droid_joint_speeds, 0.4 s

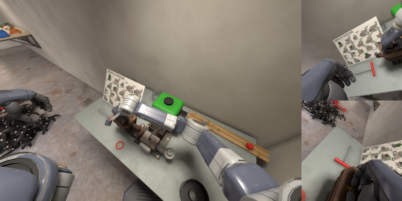R joints -14 57 -62 75 36 -70 22, 432 219 186, 0 -1 -100, 58 82 -1, 4, tips 18 33 106, 18 60 107, 6 44 71, -10 40 63, -21 40 57. L joints 97 69 -32 110 91 -114 -6, 297 435 413, 0 -1 -100, -99 17 0, 35, tips 15 -22 124, 21 -72 126, 4 -72 125, -13 -73 121, -28 -74 110. Torso joints 601. Base. Head 5 47. Camera 112 8 722, 68 5 -73, 8 -100 0

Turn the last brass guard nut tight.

[-0.01, 0.21, 0.10, -0.59, 1.32, 0.06, -2.16, 0.98, 0.000, 0.006, 0.001, 0.000, -0.008, -0.001, 0.000, 0.000, 0.007, 0.000, 0.000, 0.006, -0.001, -0.003, 0.009, 0.00, 0.00, 0.00, 0.00, 0.00, 0.00, 0.00, 0.63, 0.000, 0.000, 0.000, 0.000, 0.000, 0.000, 0.000, 0.000, 0.000, 0.000, 0.000, 0.000, 0.000, 0.000, 0.000, 0.000, 0.000, 0.000, 0.000, 0.00, 0.00]
